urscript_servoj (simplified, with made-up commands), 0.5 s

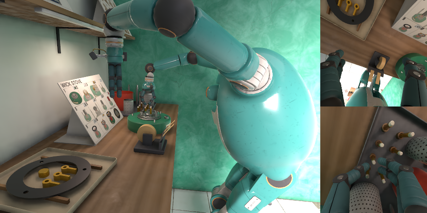R joints 105 68 -100 69 112 -68 -18, 602 -359 68, 4 7 -100, 80 59 7, 17, tips 0 -18 145, 12 17 147, -12 17 146. L joints 128 80 -94 96 -67 91 -19, 501 287 263, 1 0 -100, 50 -87 1, 126, tips 0 75 145, 12 -74 147, -12 -74 147. Torso joints 434. Base. Camera 148 945 386, 26 -94 -24, -96 -27 4
right: servoj([1.8375, 1.1921, -1.7431, 1.2003, 1.9465, -1.1937, -0.3199])
right: rq_move(220)
right: set_thumb([0.000, -0.018, 0.145])
right: set_index([0.012, 0.017, 0.147])
right: set_middle([-0.012, 0.017, 0.146])
left: servoj([2.2339, 1.3920, -1.6421, 1.6687, -1.1752, 1.5919, -0.3335])
left: rq_move(0)
left: set_thumb([0.000, 0.075, 0.145])
left: set_index([0.012, -0.074, 0.147])
left: set_middle([-0.012, -0.074, 0.147])
set_torso([0.434])
set_base([0.000, 0.000, 0.0000])

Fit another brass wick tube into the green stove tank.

right: servoj([1.8054, 1.1777, -1.7387, 1.1914, 1.9385, -1.1652, -0.3218])
right: rq_move(231)
right: set_thumb([0.000, -0.014, 0.145])
right: set_index([0.012, 0.012, 0.147])
right: set_middle([-0.012, 0.013, 0.146])
